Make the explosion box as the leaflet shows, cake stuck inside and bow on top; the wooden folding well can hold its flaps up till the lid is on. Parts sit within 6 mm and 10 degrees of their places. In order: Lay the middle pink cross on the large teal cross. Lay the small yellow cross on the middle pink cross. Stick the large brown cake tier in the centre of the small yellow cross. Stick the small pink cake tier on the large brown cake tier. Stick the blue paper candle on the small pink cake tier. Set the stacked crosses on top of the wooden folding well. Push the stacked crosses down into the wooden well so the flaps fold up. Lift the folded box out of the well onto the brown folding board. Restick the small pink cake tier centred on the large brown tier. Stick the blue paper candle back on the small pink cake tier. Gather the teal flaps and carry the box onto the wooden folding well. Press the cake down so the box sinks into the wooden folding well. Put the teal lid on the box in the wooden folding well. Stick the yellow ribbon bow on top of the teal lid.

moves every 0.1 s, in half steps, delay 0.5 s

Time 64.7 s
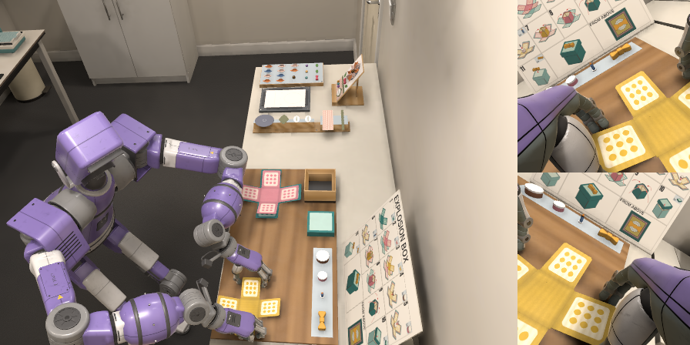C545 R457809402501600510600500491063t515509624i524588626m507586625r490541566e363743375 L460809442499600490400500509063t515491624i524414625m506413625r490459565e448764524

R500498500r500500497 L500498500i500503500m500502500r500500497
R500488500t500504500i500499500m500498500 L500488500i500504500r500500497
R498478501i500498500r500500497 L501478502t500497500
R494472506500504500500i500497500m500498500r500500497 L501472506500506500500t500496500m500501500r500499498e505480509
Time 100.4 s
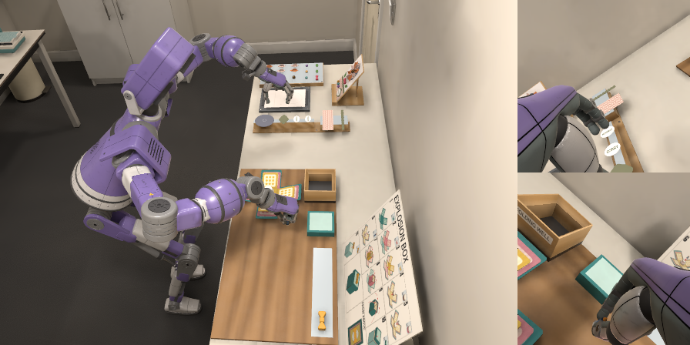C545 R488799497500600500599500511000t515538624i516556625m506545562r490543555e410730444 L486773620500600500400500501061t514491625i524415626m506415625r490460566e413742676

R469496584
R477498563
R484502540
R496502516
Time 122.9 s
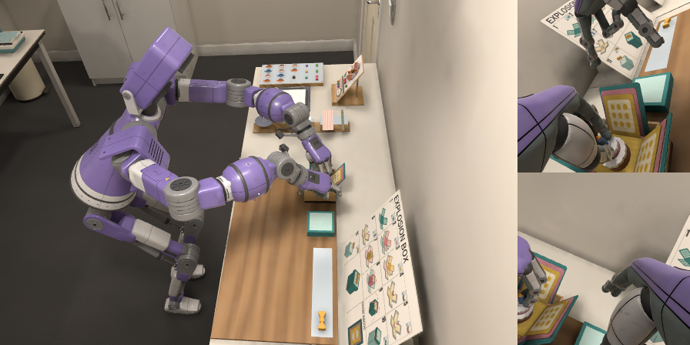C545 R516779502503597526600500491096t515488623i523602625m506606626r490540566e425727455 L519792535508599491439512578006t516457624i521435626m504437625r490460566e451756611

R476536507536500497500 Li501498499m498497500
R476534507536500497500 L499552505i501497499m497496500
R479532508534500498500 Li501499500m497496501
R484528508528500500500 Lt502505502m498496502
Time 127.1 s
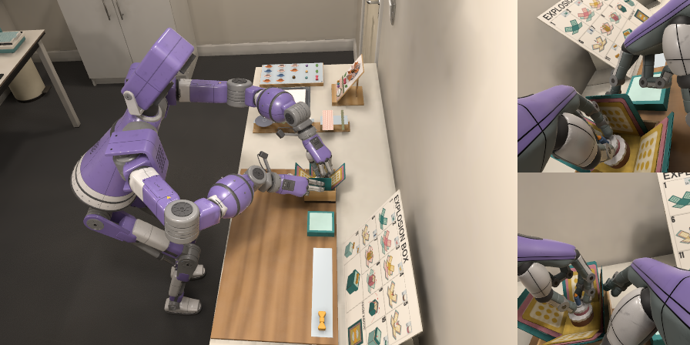C545 R507791525539571558588491452096t515488623i524605624m506606625r490540566e423743451 L518792535505600494439508579010t517457624i525430625m501433624r490460566e451754610

Li500501500m499499500
Li503493500m497493499
Ri500502499 Lt499499500i504493500m496492499
Li504493499m496492498
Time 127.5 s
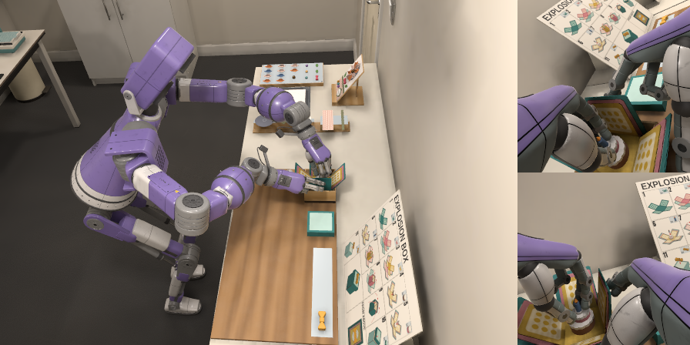C545 R508791527550570551579487440096t515488623i524605625m506606625r490540566e427741456 L518791536505600494439508579008t516460624i519437625m506438626r490460566e451754611

Li505491500m498497500
R498500501i500503499 Lt501500500i505489501m501501501
R497500502 Lt501500500i502492502
Li497502501m503506502
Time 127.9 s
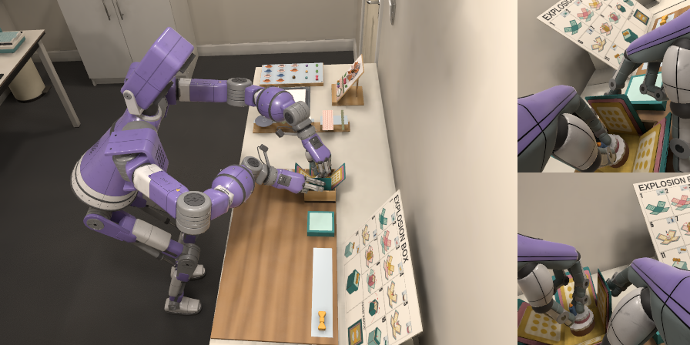C545 R508791527550570551579487440096t515488623i524605625m506606625r490540566e428741456 L518792536505600494439507579008t516461624i520439624m505437625r490460566e451754611

Ri500502499 Li495505501m503508501
Li497506500m503508501
Rt501504501 Li499503500
Rt503513502 Li500504499m500500501
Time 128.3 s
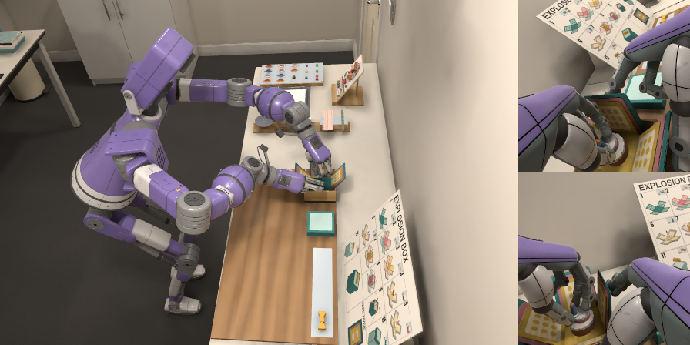C545 R508791527550570551579487440096t515488623i524605624m506606625r490540566e428741456 L518792536505600494439507579015t516460624i525428625m502433624r490460566e451754611

Rt504524503i500502499 Li500502500m498494500
Rt505537502 Lt499500500m496492499
Rt504534500 Lm496492499
Rt503534496 Li500499500m496493499
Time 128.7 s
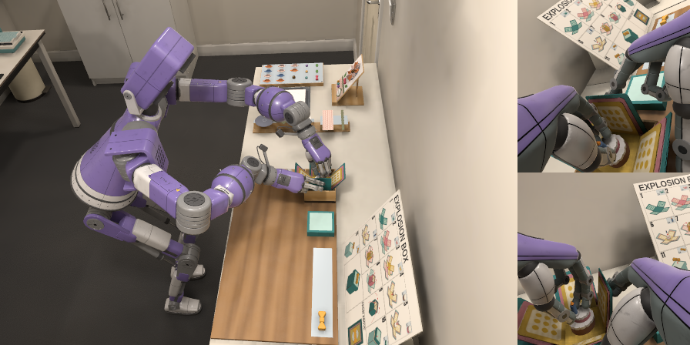C545 R508791527550570551579487440096t515488623i523606624m506606625r490540566e428741456 L518791536505600494439508579009t516460624i521432626m506440626r490460566e451754611

Rt503534492 Li499499500m500499500
Rt503532489 Lt501500500m502502501
Li499498500
R502500496500502500500t500510495 Lm501503500
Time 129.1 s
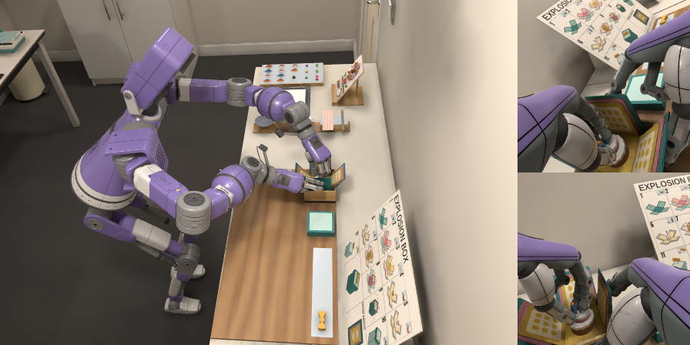C545 R508791527550570551579487440075t519515627i523605625m506606625r490540566e428741456 L518792536505600494439508579011t516460624i521434625m504435625r490460566e451754611

Rt499497499 Li500498501m501503501
Rt496486501 Li501499501m501504500
Rt496486501 Li502500501m501505500
Rt496486500 Li502502500m501504500
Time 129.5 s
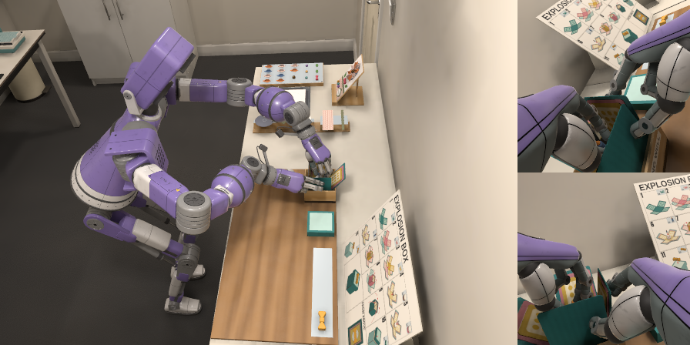C545 R507791528550570551579488440044t521546622i523605625m506606625r490540566e428741456 L518792536504600494439507579011t516459624i521434625m503433625r490460566e451754611

Rt497491500 Li501503500m500502500
R501500502t498499499 Li500504499m500498500
R501498502t502505501 Li499504498m499494500
Rt505507502 Li498504498m498493500
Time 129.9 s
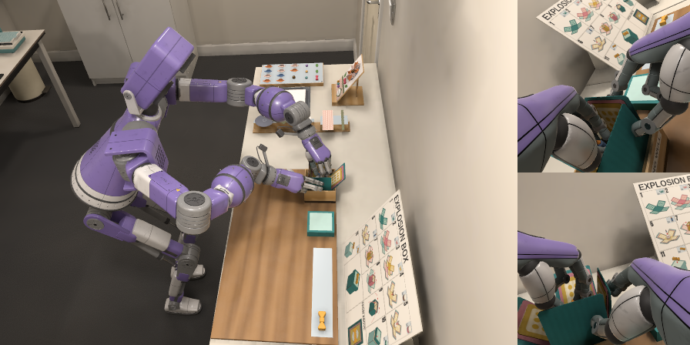C545 R508791527550570550578487439051t519539622i523604625m506606625r490540566e428741456 L518792536504600494439507579011t516460624i521433626m504436625r490460566e451754611

Rt506514501 Li498503498m498492500
Rt505515500 Li498500499m498493501
Rt504519497 Li498496501m499496502
Rt502514496 Li500493502m501500502
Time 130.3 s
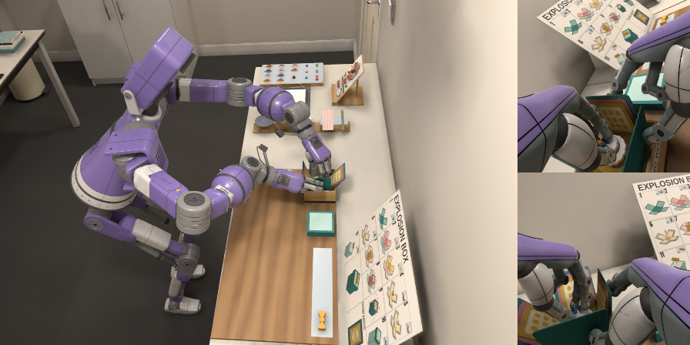C545 R508791527550570550578488439061t515529622i523604625m506606625r490540566e428741456 L518792536505600494439508579009t517460624i522434626m505438625r490460566e451754611

Rt500501499 Lt499500500i501496502m502506502
Rt497485501 Li503499501m503508501
Li502502500m503509500
Rt497485501 Li501502500m502509499
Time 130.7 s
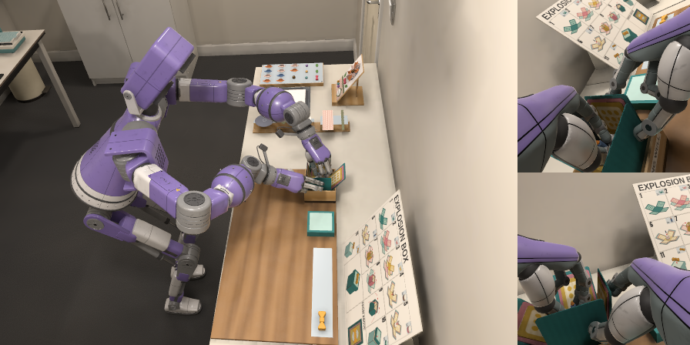C545 R508791527550570551578488439049t520540625i523604625m506606625r490540566e428741456 L518792536504600494439507579011t517460624i520437624m503431624r490460566e451754611

Rt497486499 Lm500505498
R500500500500502500500 L499502503t501500500m498499498
R498500501501506502500t502504499 L499496503m497492499
R498502501501510502500t505511500 L500492500i499501499m496492499
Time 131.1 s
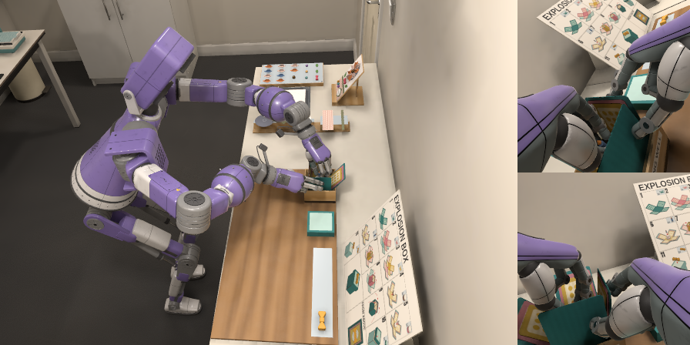C545 R508791527550570551578488439053t519537625i523604625m506606625r490540566e428741456 L518791536505600494439508579011t516460624i521432626m505436626r490460566e451754611

R498500501501514502500t506517499 L501498495m498493501
R497500499501514502500t505525496 L502502492i498502499m500499501
R497500499501512502500t504528492 L501506495t499500500m502501501
Rt502526490 L501512497m502503501
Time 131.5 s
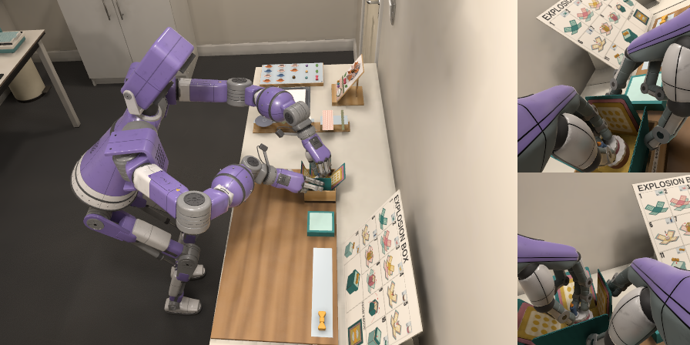C545 R508791527551570550578488438069t515521624i523604625m506606625r490540566e428741456 L518791536504600494439507579008t516460624i522433626m505440624r490460566e451754611

Rt500511495 L499516498t499499500i501499501m503504502
Rt498497499 L499516498t499499500i503497502m502505502
Rt497486502 Li504496502
Rt497486502 Lt500498499i504496501m500501501
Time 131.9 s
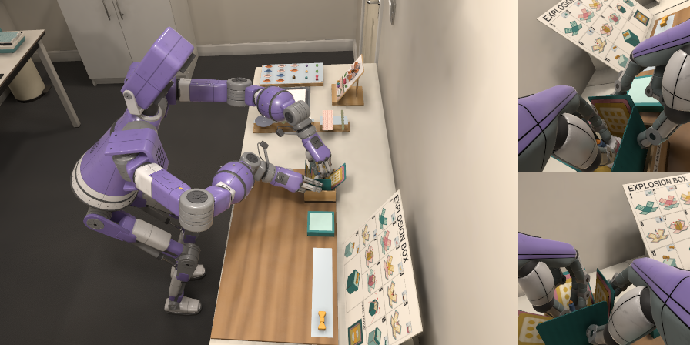C545 R507791527554570546572489431049t521541623i523604625m506606625r490540566e430741459 L518791535504600494439507579011t516461625i520435625m503434625r490460566e451754610

Rt497486501 Li502498500m498497501
Rt498487501 Li499501499m496494501
Rt501495502 Lt501497500i497502499m496490501
Rt503501502 Lt501498500i497502499m495489501
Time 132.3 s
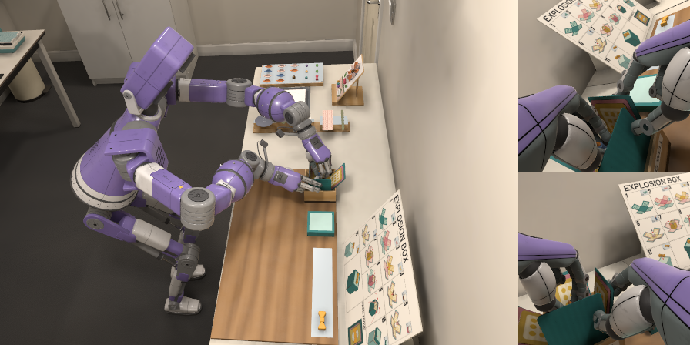C545 R507790527555571545571490430042t520548620i523604625m506606625r490540566e430741459 L518791535505600494439508579012t515463625i521434626m506438626r490460566e451754610

Rt504505502 Lt501499500m497487502
Rt503509500 Li499503499m500487504
Rt503514498 Li499505499m504493504
Rt502516496 L502512503t501499500i499507499m504501503
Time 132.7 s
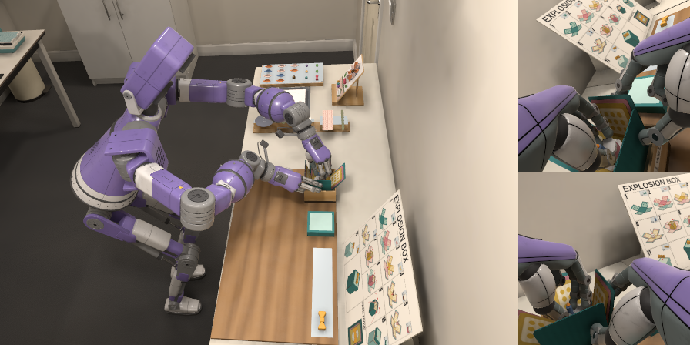C545 R507790527555570545571489430059t517531622i523604625m506606625r490540566e430741459 L518791534505600494439508579013t515463625i523432626m503438624r490460566e451754610

Rt501513495 L501516502i498508499m504507502
Rt499502498 L499522503i499510498m503508501
Rt497491500 L498526504t499498500m502508501
Rt496486501 L496530505t498497499i501501499m500509500
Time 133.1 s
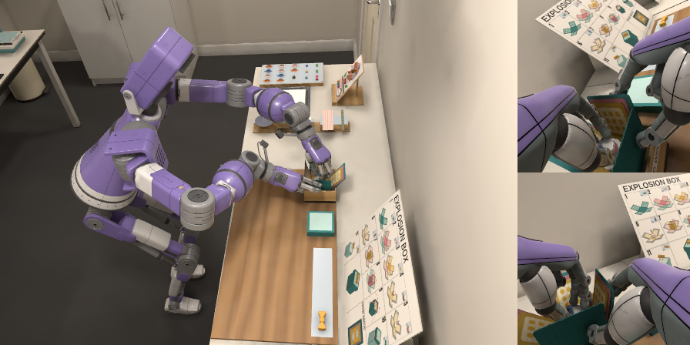C545 R507790527555570545571490430055t520535624i523604625m506606625r490540566e430741459 L518791534505600494439508579016t515462625i521432626m502431624r490460566e451754610

Rt496486501 L496534505t497497499i502494501m498508500
Rt500492502 L497538507t497496499i501493501m497506500
Rt503499502 L498540508t497496499m497503501
Rt504503502 L499544510i500497501m497499502
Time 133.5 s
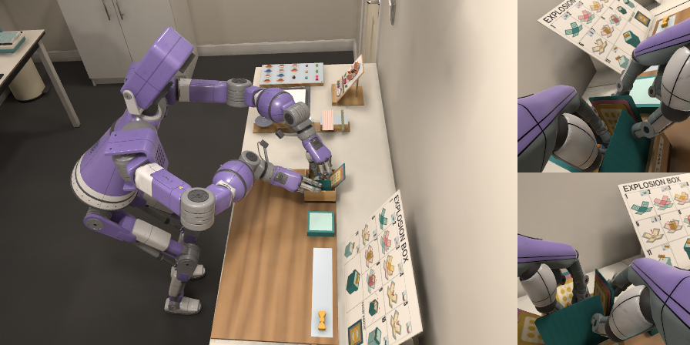C545 R507790527555570545571489430044t520545621i523604625m506606625r490540566e430741459 L518791534506600493439509579012t517464626i520440624m506434626r490460566e451754610

L502546511t500495499m497495503
L502546511t501495499m498491504
Lt503496499m501489504
Lm504490503
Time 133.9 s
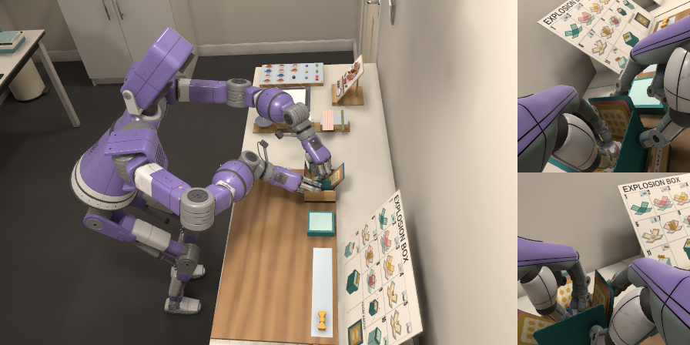C545 R507790527555570545571489430059t517531623i523604625m506606625r490540566e430741459 L518791534507599492439510579013t514465626i521436625m504439624r490460566e451755610

Lm504495501
Lm504501499
Lm502508496
R501502497t497482501i501489501m500481500 L500502500m499508497
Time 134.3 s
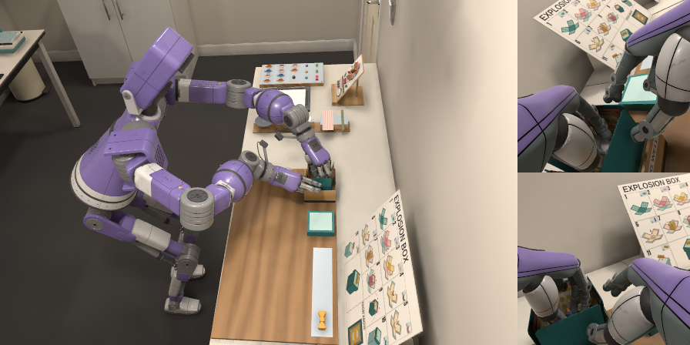C545 R507791527555571545571490430056t521534625i523605625m506606625r490540566e430741459 L518797535505600494439507579013t514462625i521434626m501434627r490460566e450757610

R496498489t494466500i501488501m500487500 L500506500
R493494476t495463499i500497500m500496499 L500510500m498501500
R489488462500498500500t497470498i500506500m500511500 L499514498
R491486454497496502500t499481498i500509500m500513500 L500514500i499501499e501500502
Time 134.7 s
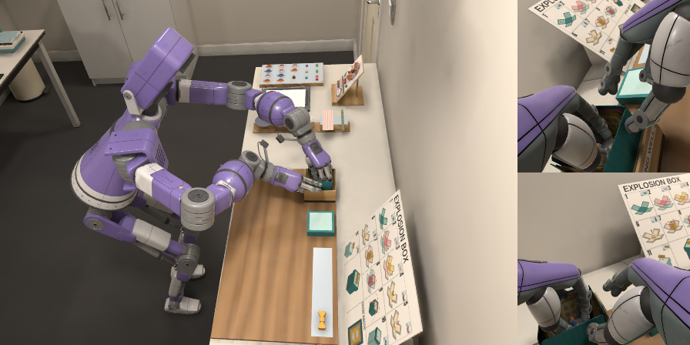C545 R507790527555570545571490430055t521535625i523605625m506606625r490540566e430741459 L518797535504600494439507579015t516461625i521434626m506429627r490460566e450757610

R501486460491488508500i500507499
R512486469486480511500 Lm499500501
R520484474482474513500 L500500500
R522486475480472514500 L498488501i500501501m499500502
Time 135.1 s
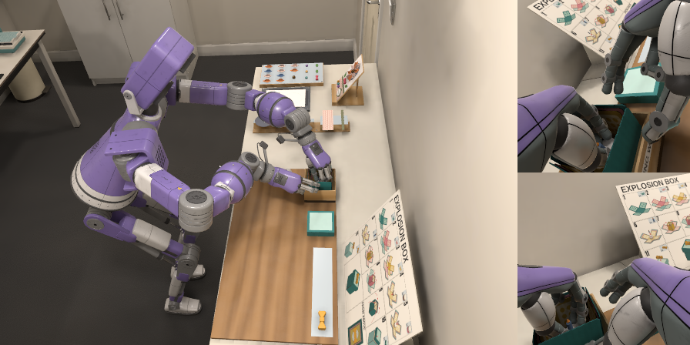C545 R506790523555570545571490430079t516502625i524597626m506595625r490540566e426740455 L518799535504600494439507579012t516461625i521434626m505435625r490460566e450758610

R522486475480472514500 L500470500i501500501m499499502
R522484475480472514500 L501454502m500500501
R522484475480472514500 L500444500m501500499
R522484478480472514500 L500444500
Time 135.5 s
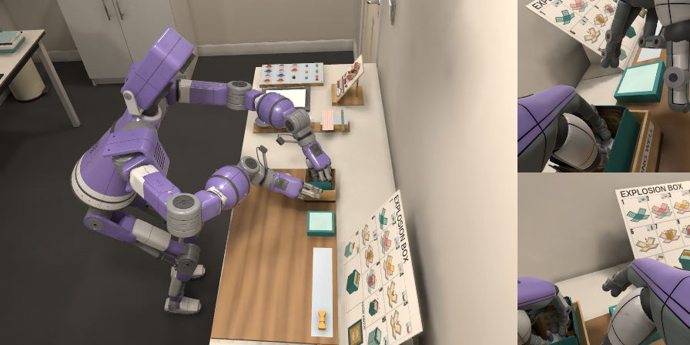C545 R507787515546577545579489439096t515488623i524605624m506606626r490540566e421735450 L518799535505600494439508579012t516462625i520434625m504436625r490460566e450758610

R522484478480470514500 L500456500
R521484476480470514500 L500472500
R520488479482474513500 L500486500
R517488482484478512500
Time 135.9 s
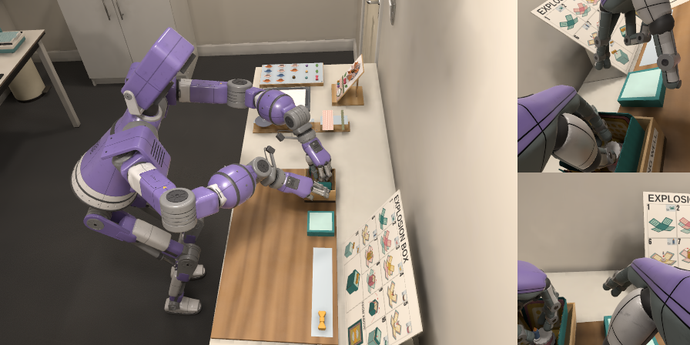C545 R511784510528587541590490458096t515488623i524606624m506606626r490540566e420728451 L518792535504600494439507579012t516462625i521435626m503435627r490460566e451753611

R512492488489482509500 L500500500
R508496493491488505500
hold
R500500500
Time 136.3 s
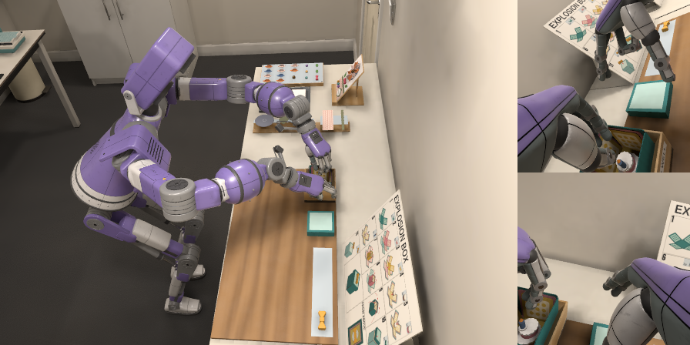C545 R515781505511594533598496480096t515488623i524606624m506606626r490540566e423723455 L518784535504600494439507579012t516462625i521435626m504435626r490460566e451750610

hold
hold
hold
hold
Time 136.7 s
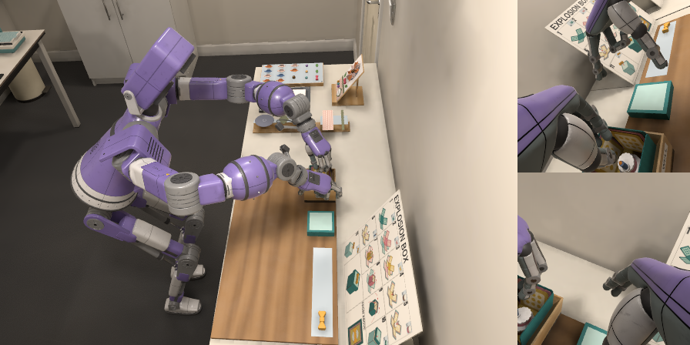C545 R517779502502597526600500491096t515488623i524606624m506606626r490540566e425722457 L518784535504600494439507579012t516462625i521435626m504435626r490460566e451750610

R499500498
hold
hold
hold
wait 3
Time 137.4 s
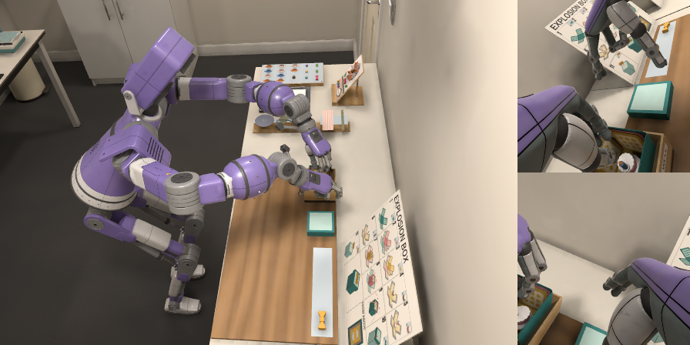C545 R517779502502597526600500491096t515488623i524606624m506606626r490540566e425722457 L518784535504600494439507579012t516462625i521435626m504435626r490460566e451750610

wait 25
Lt500501500i500497500m500501499
Lt499512502i499488502m500508494
Lt499530503i497474502m501519477
Lt499543499i495468499m502520461
Lt500539496i495472496m502512463
Lm501504474
hold
Lm500501494
Lm500499496
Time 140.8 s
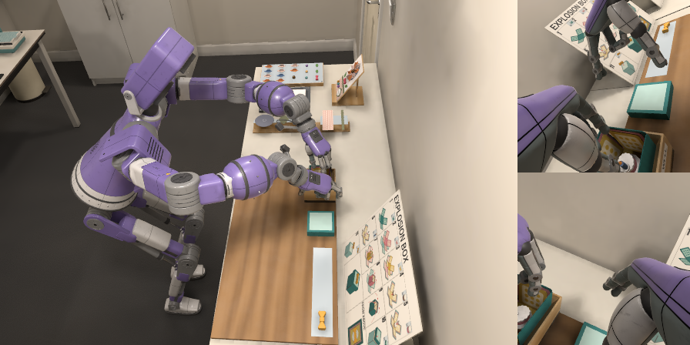C545 R517779502502597526600500491096t515488623i524606624m506606626r490540566e425722457 L518784535504600494439507579041t515488628i519410628m505454603r490460566e451750610

Li499501500
Lt500495501i499506501
Lt500489501i499511501
Lt500488501i500510500
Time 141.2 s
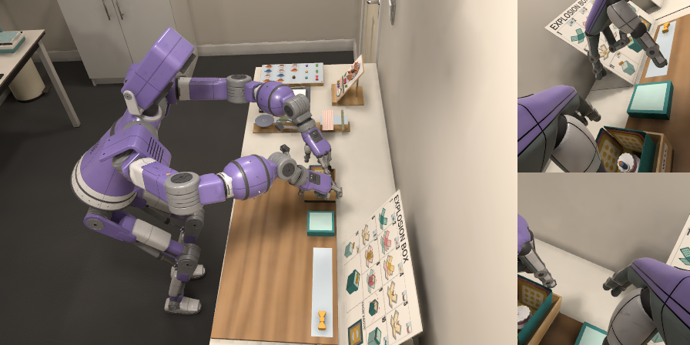C545 R517779502502597526600500491096t515488623i524606624m506606626r490540566e425722457 L518784535504600494439507579070t515511623i516396624m506458577r490460566e451750610

Lt500487500
Lt500488500i500507499
Lt500488500i500511500
Lt500488500i500512500
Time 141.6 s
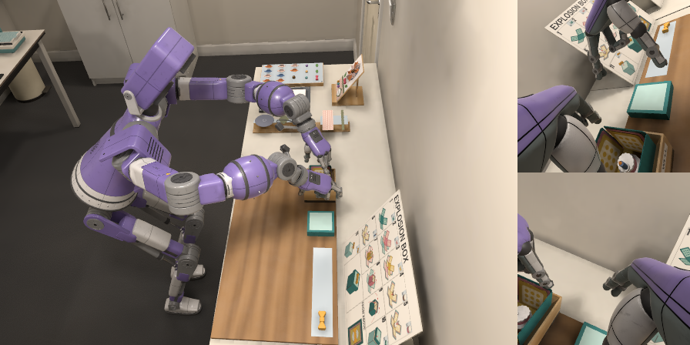C545 R517779502502597526600500491096t515488623i524606624m506606626r490540566e425722457 L518784535504600494439507579062t515507624i515403626m506456574r490460566e451750610

Lt500489500i500512500
Lt500490500i500512500
Lt500491500i500511500
Lt500491500i500506500
